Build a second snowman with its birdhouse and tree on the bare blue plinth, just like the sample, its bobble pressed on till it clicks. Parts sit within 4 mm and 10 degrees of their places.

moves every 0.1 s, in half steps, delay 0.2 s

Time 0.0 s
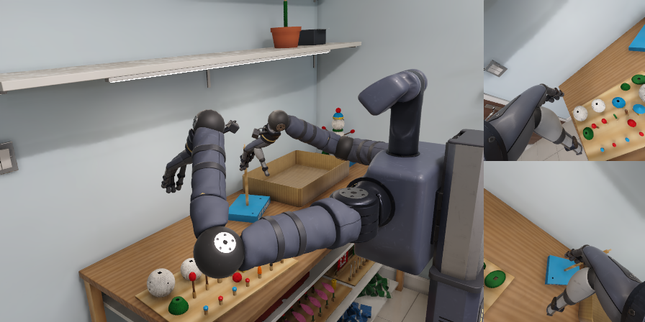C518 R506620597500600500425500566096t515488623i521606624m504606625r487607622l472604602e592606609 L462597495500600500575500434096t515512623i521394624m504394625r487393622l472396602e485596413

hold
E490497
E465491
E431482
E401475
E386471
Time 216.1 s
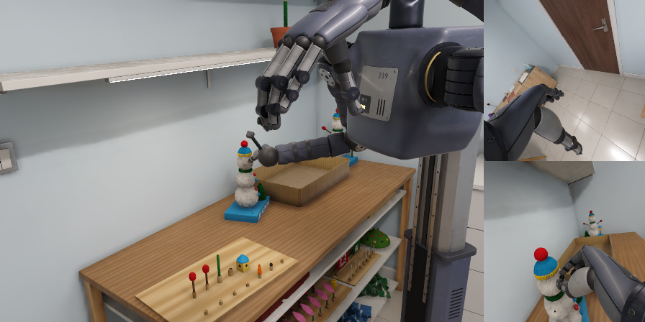C518 R505620634444555562559474576002t515534624i516557626m507544573r490541565l478539559e595588579 L520522366500600500595500532096t515512623i521394624m504394625r487393622l472396602e602521346

Rt500496500i499504500
Rt500495500i499505500
Rt500497500i499506500
Rt501500500m500500501r500500501
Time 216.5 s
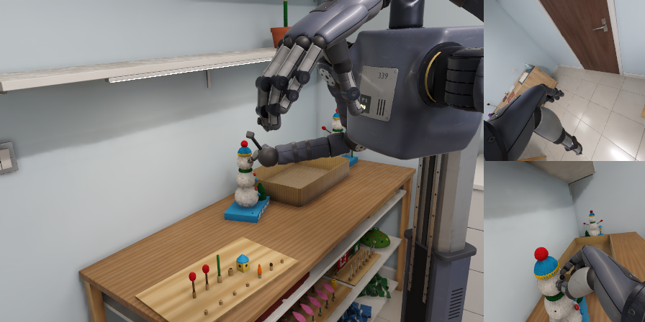C518 R505620634444555562559474576006t515531624i516559626m507544573r490541565l478539559e595588579 L520522366500600500595500532096t515512623i521394624m504394625r487393622l472396602e602521346

Rt500501500
Rt500501500i500500499l501500501
R501498498t500499500i500501499
R516488483499500498500e516492500
R529482463499498496500e534488495
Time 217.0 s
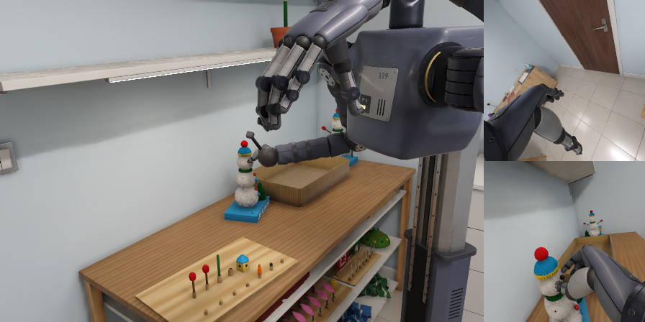C518 R505620634444555562559474576010t515529624i515564626m507544574r490541566l478539559e595588579 L520522366500600500595500532096t515512623i521394624m504394625r487393622l472396602e602521346

R526496443497490488500e535488492
R515518427494482479500e528492494
R507530421493478473500e518494497
R503536422493478473500e512496497
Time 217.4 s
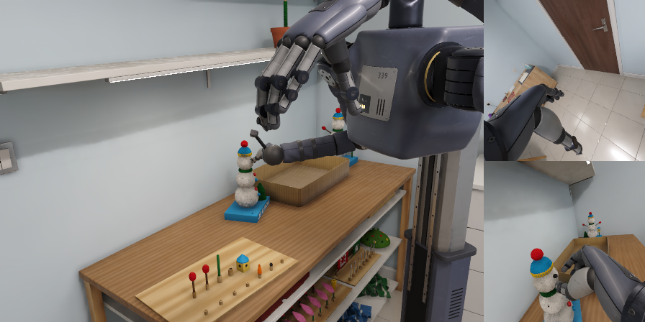C518 R509618626444558560556473578011t515528624i515565625m507544574r490541566l479539560e600587578 L520522366500600500595500532096t515512623i521394624m504394625r487393622l472396602e602521346

R501536423493478473500e507496496
R501536421492478471500e503500495
R502536418492478471500e499504496
R502536418493476473500e495506497
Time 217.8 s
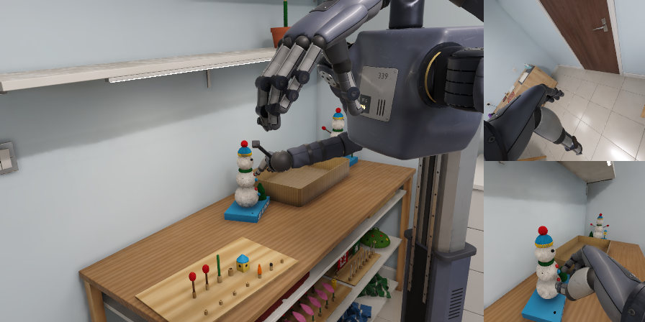C518 R510626609449571548536468587011t515528624i515565625m507544574r490541566l479539560e603586577 L520522366500600500595500532096t515512623i521394624m504394625r487393622l472396602e602521346

R500536419493476473500e493508496
R500536419492478471500e487512491
R500538419492478471500e484514488
R502538416492478471500e482518486
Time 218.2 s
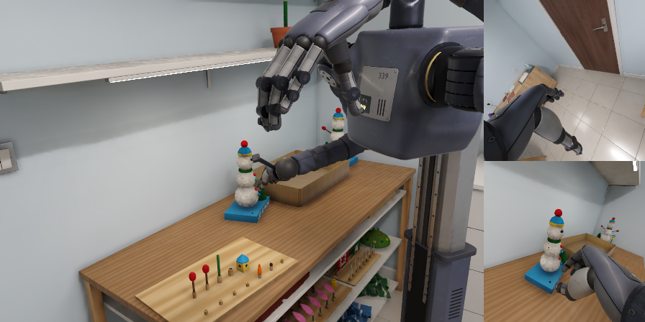C518 R511634591458583536514467593011t515528624i515565625m507544574r490541566l479539560e602587576 L520522366500600500595500533096t515512623i521394624m504394625r487393622l472396602e602521346

R502538416492478471500e479520483
R501538415493478473500e476522480
R499538415494476472500
R499538415494476471500
